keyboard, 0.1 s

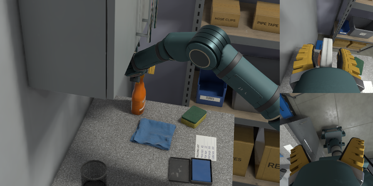R 714 810 1202, 0 100 0, 95 0 -31, 87. L 43 852 1339, 16 57 80, 98 0 -20, 57. Camera 1058, 3 59 81, 100 -5 0

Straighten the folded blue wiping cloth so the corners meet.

L> a1 s2 x2
